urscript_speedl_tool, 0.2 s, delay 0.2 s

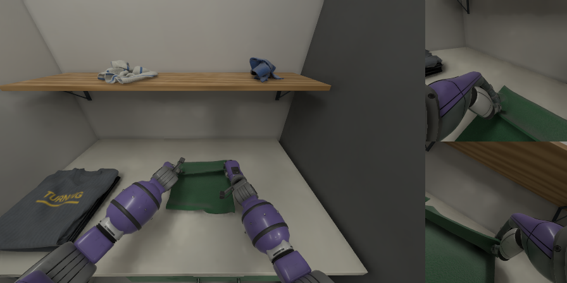R 67 530 516, -16 76 63, -8 -64 76, 0, tips 16 43 122, 19 57 125, 4 57 125, -13 52 122. L -164 522 502, 39 77 50, 79 0 -61, 0, tips 17 -43 122, 19 -58 125, 4 -56 125, -13 -51 122. Base. Head 0 34. Camera 1379, 0 56 83, 100 0 0

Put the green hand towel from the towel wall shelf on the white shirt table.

speedl(in_tool([0.000, 0.000, 0.000, 0.00, 0.00, 0.00]), a=5) # right
rq_move(255) # right
set_thumb([0.000, 0.000, 0.000]) # right
set_index([0.000, 0.000, 0.000]) # right
set_middle([0.000, 0.000, 0.000]) # right
set_ring([0.000, 0.000, 0.000]) # right
speedl(in_tool([-0.002, 0.002, 0.001, 0.00, 0.00, 0.00]), a=5) # left
rq_move(255) # left
set_thumb([0.000, 0.000, 0.000]) # left
set_index([0.000, 0.000, 0.000]) # left
set_middle([0.000, 0.000, 0.000]) # left
set_ring([0.000, 0.000, 0.000]) # left
set_base([0.000, 0.000, 0.00])
set_head([0.00, 0.00])
